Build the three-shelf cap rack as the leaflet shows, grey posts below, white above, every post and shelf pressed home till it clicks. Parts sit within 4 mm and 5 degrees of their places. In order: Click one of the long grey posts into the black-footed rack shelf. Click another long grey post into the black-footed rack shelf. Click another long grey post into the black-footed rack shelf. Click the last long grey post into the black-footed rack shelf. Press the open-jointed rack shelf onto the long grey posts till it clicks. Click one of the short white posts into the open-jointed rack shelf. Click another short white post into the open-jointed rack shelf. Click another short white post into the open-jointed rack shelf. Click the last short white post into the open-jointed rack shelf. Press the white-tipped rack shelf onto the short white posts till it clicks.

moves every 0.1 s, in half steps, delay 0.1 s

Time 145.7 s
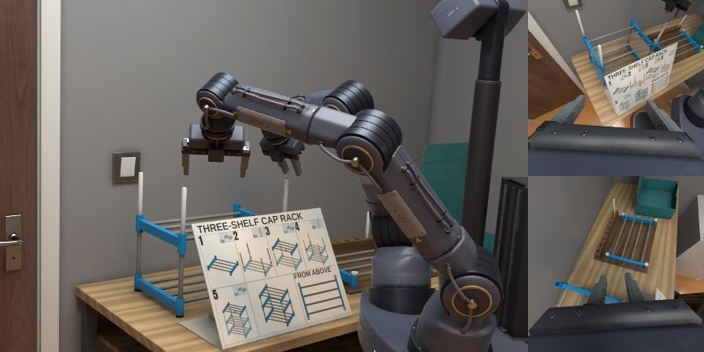C510 R529581746534576555585500447032e553525648 L481564629495576565600500508110e552533554

R524528603503488499500
R527528603503488499500
R528528601503488499500
R532528599503486499500
R539530599502486501500
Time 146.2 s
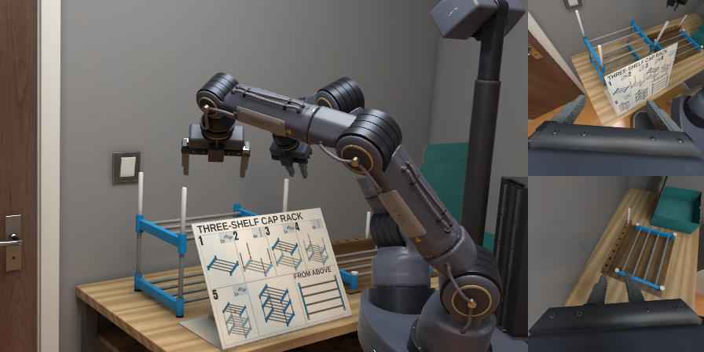C510 R536589777528575560590500457032e550524672 L481564629495576565600500508110e552533554

R544530595502486501500
R548530593503488499500
R553530592503486499500
R557530587504486501500
R563530582503486502500
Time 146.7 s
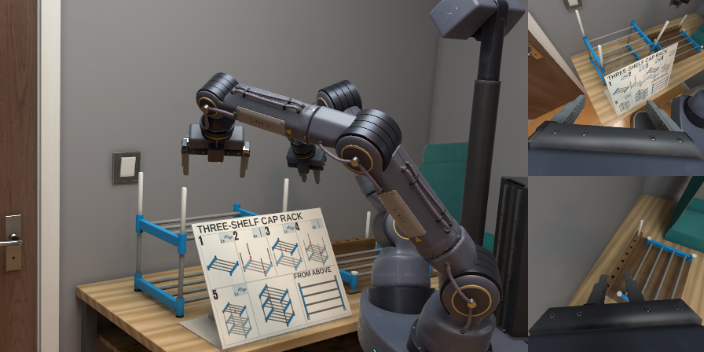C510 R549597801522574564595500468032e553526692 L481564629495576565600500508110e552533554

R568532581502486501500
R572530578503488499500
R576530574503488499500
R579532566502486501500
R584530562502486501500
